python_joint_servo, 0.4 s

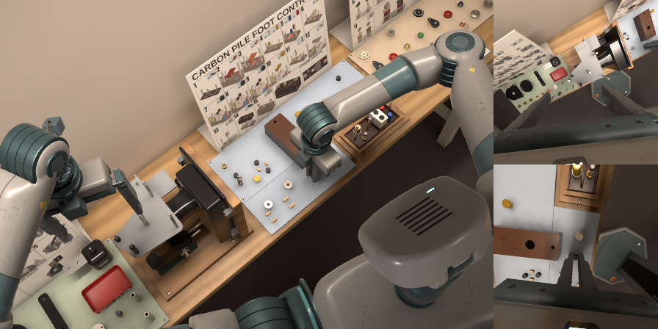R joints 82 19 -94 119 -100 88 -10, 458 -12 30, 0 0 -100, -94 -34 0, 12. L joints 163 73 -123 117 -55 115 -134, 361 451 400, 0 0 -100, 0 -100 0, 128. Torso joints 617. Base. Camera -54 238 1260, 44 -7 -90, -33 -94 -9
right.servo_j([1.435, 0.339, -1.634, 2.075, -1.737, 1.536, -0.172])
right.gripper.move(0.012)
left.servo_j([2.843, 1.282, -2.140, 2.039, -0.960, 2.008, -2.345])
left.gripper.move(0.128)
torso.move(0.617)
base.move(0.000, 0.000, 0.000)

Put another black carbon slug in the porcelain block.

right.servo_j([1.534, 0.529, -1.555, 2.118, -1.601, 1.583, -0.327])
right.gripper.move(0.000)
